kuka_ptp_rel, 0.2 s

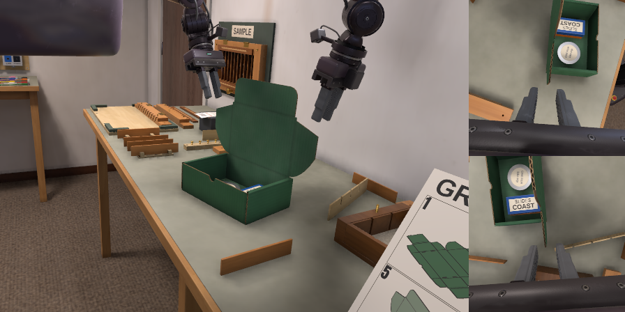R joints 95 39 -101 80 -73 17 45, 562 -176 237, -2 26 -97, 100 -4 -3, 26. L joints 91 42 -102 73 -67 29 34, 573 185 227, -4 -47 -88, -100 3 4, 27. Torso joints 831. Base. Camera -148 -599 394, 69 65 -31, 70 -71 7

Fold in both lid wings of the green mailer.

R: PTP_REL {A1 -2.04, A2 -0.62, A3 -0.29, A4 -0.56, A5 1.59, A6 -0.88, A7 -0.23}
L: PTP_REL {A1 -2.13, A2 -1.06, A3 0.29, A4 -0.07, A5 1.85, A6 -1.39, A7 0.88}
